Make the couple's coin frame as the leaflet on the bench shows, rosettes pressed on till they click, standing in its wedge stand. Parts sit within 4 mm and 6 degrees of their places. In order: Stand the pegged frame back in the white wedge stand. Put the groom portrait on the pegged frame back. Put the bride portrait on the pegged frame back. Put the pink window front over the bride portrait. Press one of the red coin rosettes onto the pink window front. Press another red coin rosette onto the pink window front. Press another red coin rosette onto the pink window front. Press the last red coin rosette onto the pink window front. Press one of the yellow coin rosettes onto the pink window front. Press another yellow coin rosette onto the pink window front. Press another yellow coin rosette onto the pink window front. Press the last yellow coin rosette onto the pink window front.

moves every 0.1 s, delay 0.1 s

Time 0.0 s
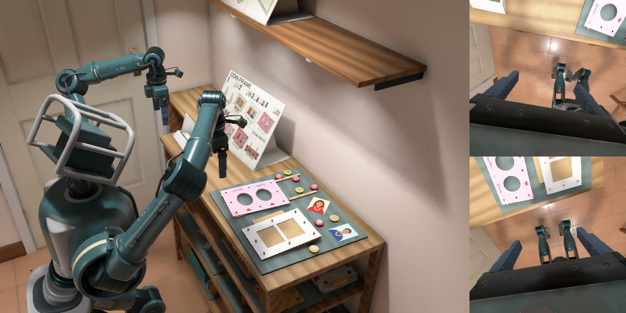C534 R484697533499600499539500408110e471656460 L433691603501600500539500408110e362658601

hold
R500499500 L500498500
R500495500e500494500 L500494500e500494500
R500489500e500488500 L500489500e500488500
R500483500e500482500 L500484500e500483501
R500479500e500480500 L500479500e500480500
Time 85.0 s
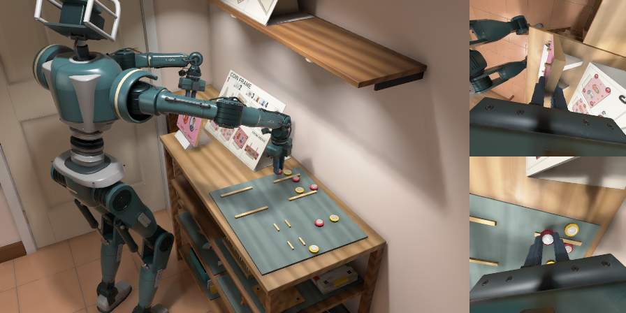C534 R539756611500600500565500576021e494667561 L446733701482593468585531543012e381680708

R465487507501519497500
R457489513501518496500
R452491518501517496500
R449492521501516495500
R449494522501514495500
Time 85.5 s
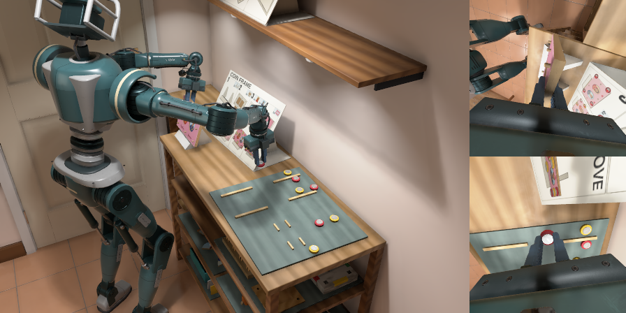C534 R520749615507600501586493551021e489666550 L446733701482593468585531542012e381680708

R450496524502513494500
R452497525502511494500
R451498526501510494500e514496529 Le499503500
R452498527501509494500e517495540
R453498528502509493500
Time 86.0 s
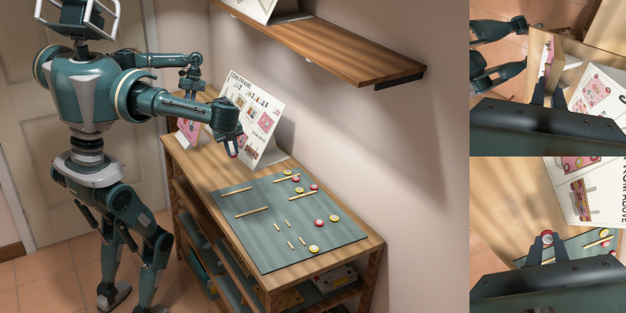C534 R493746627519598501593482531021e493666557 L446733701482593468585531542012e381680708

R453500528502508493500
R453500529502507492500
R454501530502507492500e504507579
R455501531502506492500e495509583
R455501532502506491500
